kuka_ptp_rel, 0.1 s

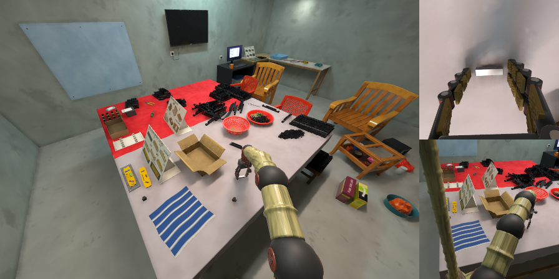R joints -27 60 18 48 0 54 -15, 729 355 28, -1 -1 -100, -67 74 0, 68. Torso joints 225. Base. Camera 53 241 974, 64 39 -66, 52 -85 0

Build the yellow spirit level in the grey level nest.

GRIP(44.5)
